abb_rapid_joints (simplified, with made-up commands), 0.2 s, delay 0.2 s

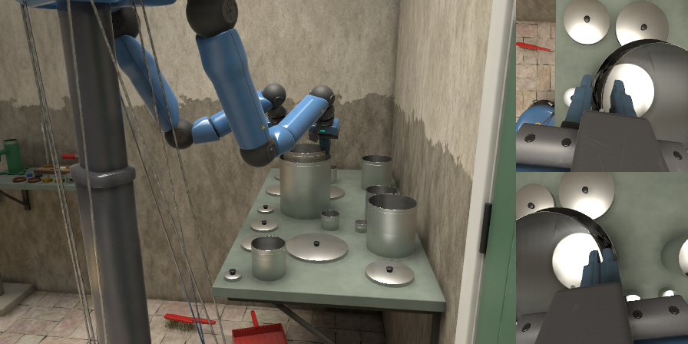R joints -6 17 99 13 -88 -20, 619 -115 229, 44 26 -86, 48 -88 -2, 4. L joints -35 18 98 -29 -100 55, 547 16 237, 46 27 -85, 48 -87 -1, 26. Torso joints 769. Base. Camera -559 -1034 584, 66 70 -28, 73 -69 -3
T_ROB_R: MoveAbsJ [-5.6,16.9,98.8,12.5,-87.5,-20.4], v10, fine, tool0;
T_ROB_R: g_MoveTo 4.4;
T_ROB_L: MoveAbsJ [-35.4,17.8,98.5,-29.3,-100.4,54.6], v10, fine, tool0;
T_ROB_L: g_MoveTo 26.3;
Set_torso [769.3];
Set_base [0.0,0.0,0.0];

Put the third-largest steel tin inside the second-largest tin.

T_ROB_R: MoveAbsJ [-5.2,16.6,98.9,12.1,-86.6,-21.2], v10, fine, tool0;
T_ROB_R: g_MoveTo 0.0;
T_ROB_L: MoveAbsJ [-34.9,16.0,99.6,-29.1,-99.4,54.5], v40, fine, tool0;
